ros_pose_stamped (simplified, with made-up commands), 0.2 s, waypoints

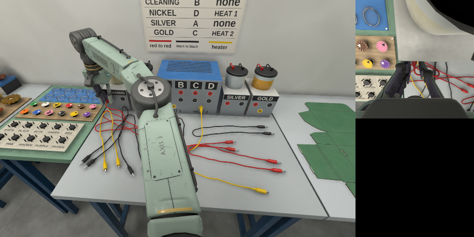R 814 353 885, 4 0 -100, 1 -100 0, 19. Base. Camera 240 5 1301, 75 5 -66, 6 -100 0
pose: {position: {x: 0.8143, y: 0.3528, z: 0.8845}, orientation: {x: -1.000, y: -0.006, z: -0.019, w: 0.001}}
gripper: {position: 0.0192}
base: {forward: 0.0000, left: 0.0000, turn_left: 0.000}

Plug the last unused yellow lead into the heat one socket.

pose: {position: {x: 0.8102, y: 0.3536, z: 0.9125}, orientation: {x: -1.000, y: 0.000, z: -0.020, w: 0.001}}
gripper: {position: 0.0185}
